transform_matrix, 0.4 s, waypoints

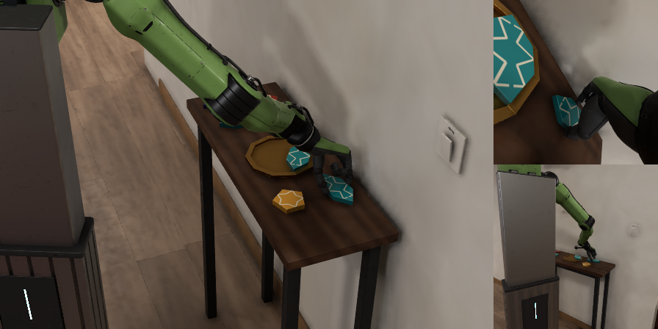R 215 -653 18, -35 -24 -91, 54 -84 2, 32, tips 15 14 124, 16 78 125, 6 44 69, -10 40 62. Base. Camera -1337 -525 1209, 81 5 -59, 6 -100 0
matrix: 0.764 0.543 -0.348 0.215 0.486 -0.839 -0.244 -0.653 -0.425 0.018 -0.905 0.018; gripper: 0.032; thumb: 0.015 0.014 0.124; index: 0.016 0.078 0.125; middle: 0.006 0.044 0.069; ring: -0.010 0.040 0.062
base: 0.000 0.000 0.000

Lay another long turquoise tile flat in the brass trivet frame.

matrix: 0.741 0.583 -0.334 0.219 0.515 -0.812 -0.274 -0.650 -0.431 0.030 -0.902 0.035; gripper: 0.017; thumb: 0.017 0.039 0.119; index: 0.018 0.053 0.120; middle: 0.006 0.044 0.065; ring: -0.010 0.041 0.057
